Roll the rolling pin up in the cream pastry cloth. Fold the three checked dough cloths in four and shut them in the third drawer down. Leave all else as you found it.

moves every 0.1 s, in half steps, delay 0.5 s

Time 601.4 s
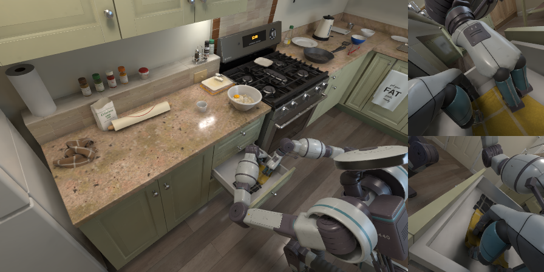C545 R634826489497600508422503437032t521532653i530584654m505584654e765773488 L620828507503600503422504437032t521468653i530416655m506416655e564789386

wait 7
R500492500 L500492500
R500482500 L500482500499502498500
R500468500 L500470500
R500462500 L500462500500500500500
R500456500 L500454500
R501452497 L499452498
R499450498 L498450497498500501500
R496450498498500501500 L495452496
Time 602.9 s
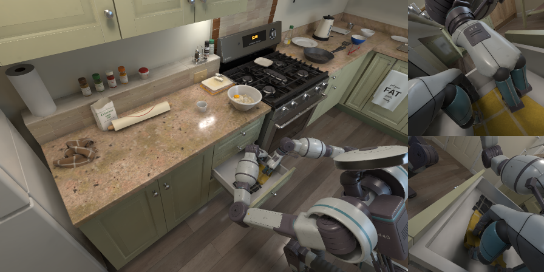C545 R634823489497600509422503437032t521532653i530584654m505584654e765772488 L620824507504600503422505438031t521468653i530416655m506417655e563788387

R492452493 L494450494498500501500
R491454489498500501500 L492454491498500501500
R489454488498500501500 L489452488498500501500
R485454486 L485452486498500501500
R483454482498500501500e483490514 L483454482498500501500
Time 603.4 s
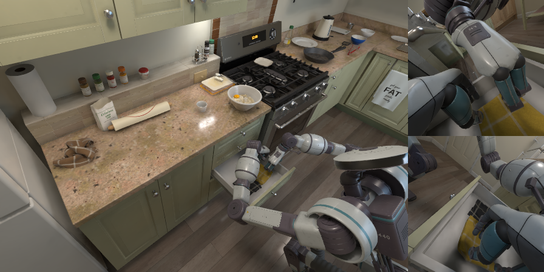C545 R634810489497600508422503437032t521532653i530584654m505584654e764768491 L620812506503600502422504437031t521468653i530416655m506417655e561784389

R482454480 L482456480
R481454479499500503500 L480456477498500501500
R477456476 L477456476497500502500e472474491
R475458473498500501500 L475456473
R473458472497500502500 L473458472498500501500
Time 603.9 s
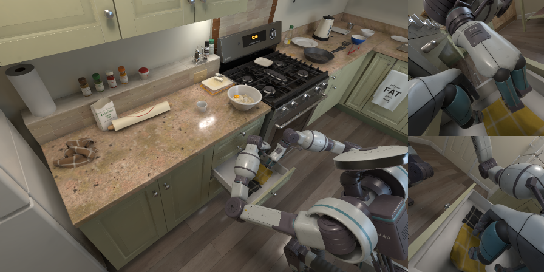C545 R631798485496600507422501437032t522532653i530584654m505584654e760766494 L617800503502600501422502437031t521468653i530416655m506417655e556779389

R473462472 L473462472498500501500
R476468474 L476466474
R481476479 L481474479498500501500
R485482486 L487482485
R491490492 L493490492
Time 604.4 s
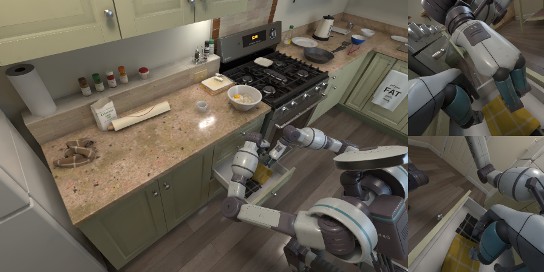C545 R625786478494600506422499437032t522532653i530584654m505584654e753766497 L610788496501600500422501437031t521468653i530416655m506417655e550774386

hold
hold
hold
R500498500 L500498500
R500492500e503492498 L500492500e503492501
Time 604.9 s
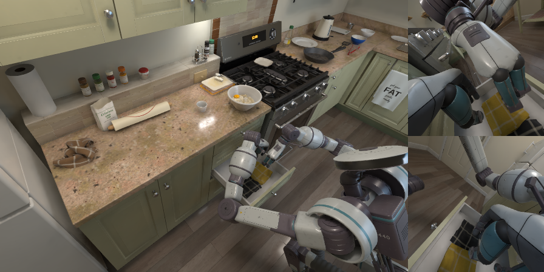C545 R620780474494600506422499437032t522532653i530584654m505584654e746766499 L606782491500600500422500437031t521468653i530416655m506417655e546771383

R500484500e502486495 L500484500e506484499
R502474499e502480492 L500474500501500502500e510476497
R502468499501500502500e501474490 L499468498e510470497
R500462500e501464490 L500462500e511462496
R498456501e499458489 L500456500e511456496
R500448500e497454490 L500448500e512450498
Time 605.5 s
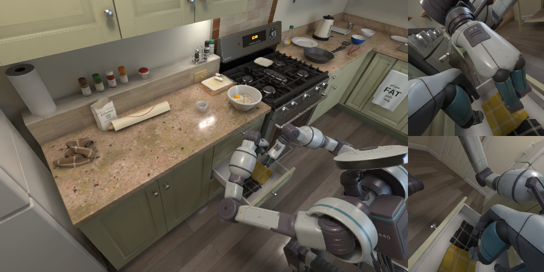C545 R620779474494600506422498437032t522532653i530584654m505584654e746766499 L606781491500600499422500437031t521468653i530416655m506417655e546771383

R500446500e498452492 L500446500e511448499
R500450500e498452492 L500450500e510450497
R500454500e500454491 L500454500e510452497
R500456500e500456491 L500456500e509454495
R500456500e501456493 L500456500e509454495
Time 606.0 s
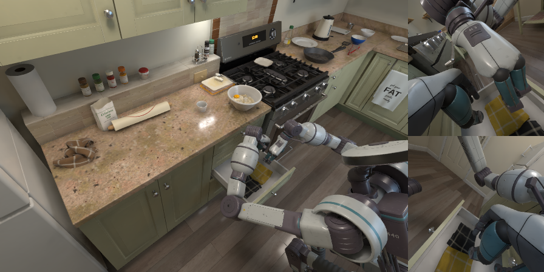C545 R620768474493600506422498437032t522532653i530584654m505584654e746755496 L606769491499600500422499437031t521468653i530416655m506417655e549759382

R500458500e501456493 L500458500e507454496
R500460500e501458493 L500460500e507456496
R500460500e501460493 L500462500e507458496
R498458501e499458494 L500458500e508458498
R498458501e500458496 L498456501e506456499
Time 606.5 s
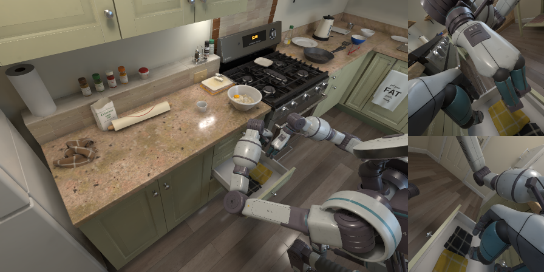C545 R620755474493600506422498437032t522532653i530584654m505584654e746743494 L606757491499600500422499437031t521468653i530416655m506417655e552746381

R500460500e500460496 L500458500e505456497
R500462500e502460495 L500462500e505458497
R501456502e500458496 L501458502e506456499
R501456502e500458496 L500456500e506456499
R500454500e498458497 L500454500e504456500
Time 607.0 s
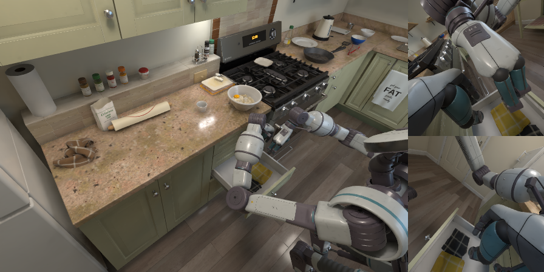C545 R620744474493600506422498437032t522532653i530584654m505584654e746732493 L606745491499600500422499437031t521468653i530416655m506417655e554735380

R500456500e498458497 L500456500e504458500
R500458500e500460496 L500458500e504458500
R500460500e500460496 L500460500e505458497
R500458500e500458496 L500456500e504456500
R500456500e501456497 L500456500e504456500
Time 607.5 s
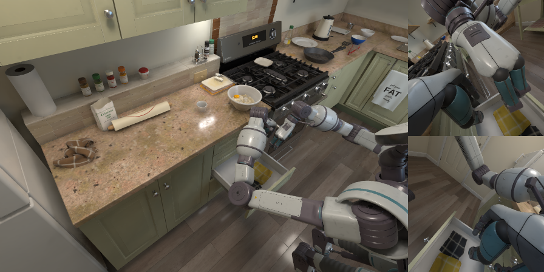C545 R620733474493600506422498437032t522532653i530584654m505584654e746721491 L606734491499600500422499437031t521468653i530416655m506417655e555724380

R500456500e501456497 L500456500e504456500
R500456500e498458497 L500458500e506456499
R498456501e500456496 L500456500e506454499
R498452501e500454496 L500452500e506452499
R500454500e502452495 L500454500e505452497
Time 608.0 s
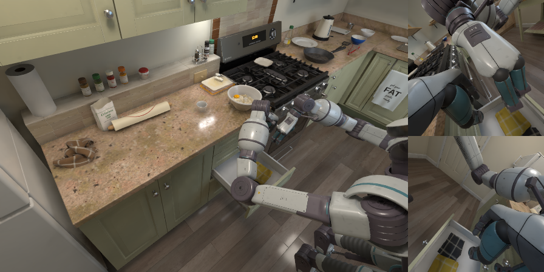C545 R620722474493600506422498437032t522532653i530584654m505584654e746711491 L606723491499600500422499437031t521468653i530416655m506417655e556712380

R500456500e502454495 L500456500e505452497
R500458500e502454495 L500458500e507454496
R500456500e501454493 L500456500e507452496
R500456500e502454492 L500456500e509450495
R500456500e501452490 L500456500e510450494
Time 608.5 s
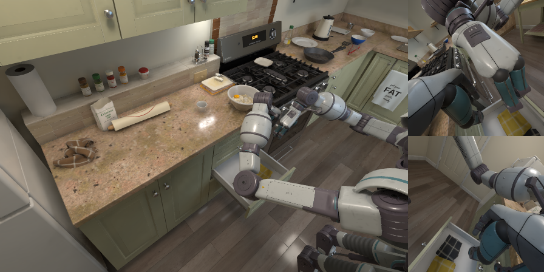C545 R620710474493600506422498437032t522532653i530584654m505584654e745699490 L606711492499600500422499437031t521468653i530416655m506417655e558700379

R500460500e505452488 L500460500e512452493
R502470499e506454485 L500470500e515454489
R502480499e506462485 L500480500e515462489
R500488500e503478489 L502488499e512476493
R502498499e501494493 L502500499e508494498
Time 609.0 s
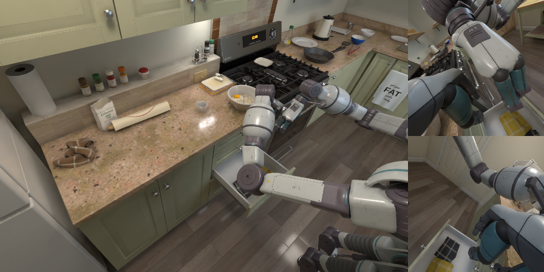C545 R620700474493600506422498437032t522532653i530584654m505584654e746689488 L606701492499600500422499437031t521468653i530416655m506417655e559690379

R500500500499500498500 L500502500e504502500
L500498500500500500500
L500496500
hold
hold
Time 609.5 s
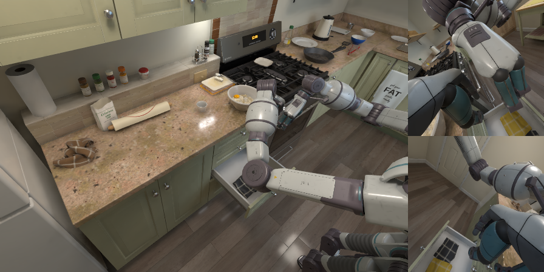C545 R620694473493600506422498437032t522532653i530584654m505584654e747679484 L606696491499600499422499437031t521468653i530416655m506417655e563680376

R500498500
B501502500
B502504500
B502507500
B503510500
B504512500
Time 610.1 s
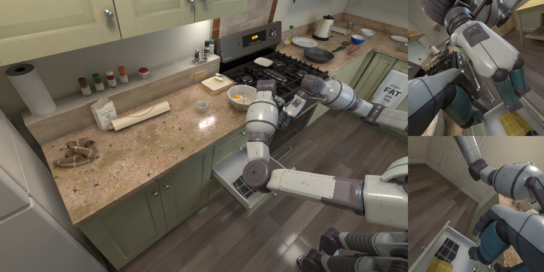C545 R620694474494600505422499437032t522532653i530584654m505584654e746679484 L606696491500600499422499437031t521468653i530416655m506417655e564680376

B505514500
B506517500
B507519500
B508521500
B508523501
